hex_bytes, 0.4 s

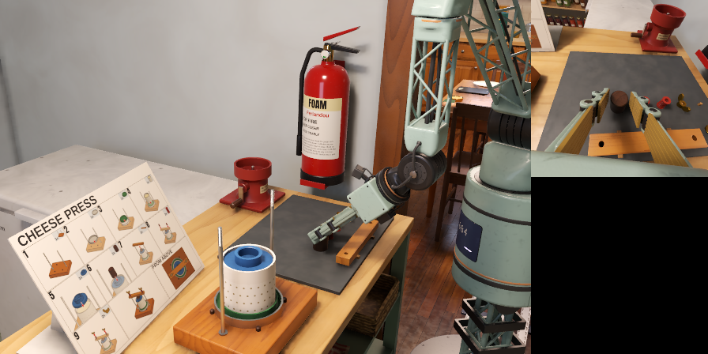R 156 647 1221, -56 70 44, 61 0 79, 49. Base. Camera 1582, 0 38 93, 100 -1 0

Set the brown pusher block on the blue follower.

8008007FF800800800D6E800800800
